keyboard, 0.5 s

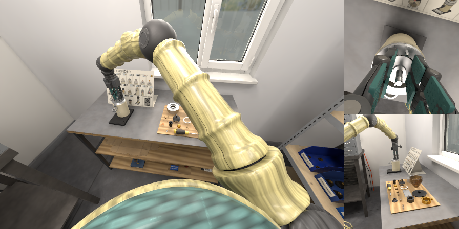R -391 490 686, 0 100 1, 98 0 -19, 26. Camera 665, 0 70 71, 100 0 0

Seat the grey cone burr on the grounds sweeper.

> r11 z3
